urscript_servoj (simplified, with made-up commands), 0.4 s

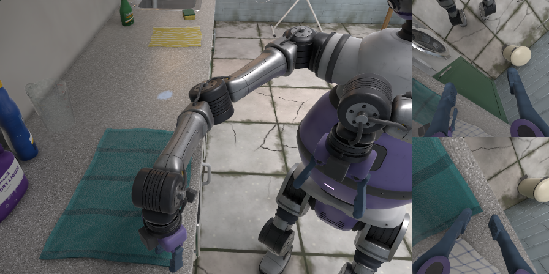R joints 80 17 -66 44 -112 97 -144, 667 -227 961, 0 0 -100, 21 98 0, 36. L joints 102 11 -83 89 102 -99 80, 445 -6 1105, 0 0 -100, 0 100 0, 100. Torso joints 250. Camera 883 36 1569, -61 -46 -65, -60 80 0
right: servoj([1.3951, 0.2927, -1.1583, 0.7632, -1.9497, 1.6925, -2.5154])
right: rq_move(162)
left: servoj([1.7845, 0.1849, -1.4515, 1.5481, 1.7802, -1.7311, 1.3922])
left: rq_move(0)
set_torso([0.250])

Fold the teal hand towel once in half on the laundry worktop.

right: servoj([1.3444, 0.2931, -1.1748, 0.7525, -1.9567, 1.6324, -2.5232])
right: rq_move(188)
left: servoj([1.7840, 0.1836, -1.4520, 1.5453, 1.7798, -1.7313, 1.3905])
